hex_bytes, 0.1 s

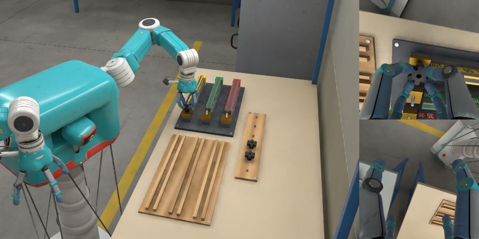R -354 726 769, 0 100 0, 64 0 77, 126, tips 0 -73 123, 72 0 123, 0 72 123, -72 0 123. L 28 921 1465, 0 100 1, -65 -1 76, 24, tips 0 17 121, 22 0 122, 0 -21 122, -22 0 122. Base. Camera 1871, 0 56 83, 100 0 0

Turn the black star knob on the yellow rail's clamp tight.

8008008008008008000008008008008008008008008008008008008008007FD7F6801800772BED8008128008178007FF8007EB7FF7EA800800800800800
